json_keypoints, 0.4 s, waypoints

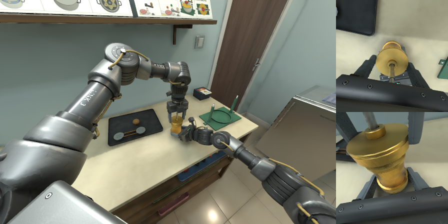R 616 179 17, 33 83 -45, 93 -37 0, 73. L 619 185 112, -1 -1 -100, 69 -72 0, 77. Base. Camera 130 34 553, 73 31 -61, 39 -92 0
{"right": {"points": [576.3, 79.8, 71.6, 572.4, 196.4, 17.2, 659.2, 162.0, 17.2]}, "left": {"points": [619.7, 186.1, 232.4, 652.3, 149.4, 112.5, 584.9, 219.7, 112.3]}, "base": [0.0, 0.0, 0.000]}

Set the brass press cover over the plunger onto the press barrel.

{"right": {"points": [576.4, 79.8, 71.4, 577.7, 194.3, 17.0, 654.0, 164.1, 17.0]}, "left": {"points": [619.5, 186.0, 224.2, 648.3, 153.1, 104.3, 588.3, 215.7, 104.1]}}
